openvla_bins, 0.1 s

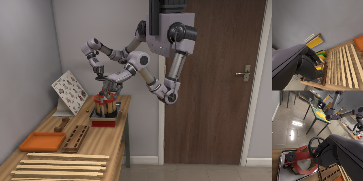R -266 -108 1671, 2 93 37, 73 24 -64, 4, tips 14 36 125, 21 56 125, 5 54 124, -12 43 55, -28 40 51. L -116 26 1073, -21 96 17, 87 10 49, 22, tips 15 -28 124, 22 -66 126, 5 -65 125, -11 -40 66, -27 -37 60. Base. Camera 815, -3 -93 -36

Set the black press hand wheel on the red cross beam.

128 128 128 128 128 128 0 128 128 128 128 128 128 128 128 128 128 128 128 128 128 128 128 128 128 128 128 128 59 128 128 128 128 128 128 128 128 128 128 128 128 128 128 128 128 128 128
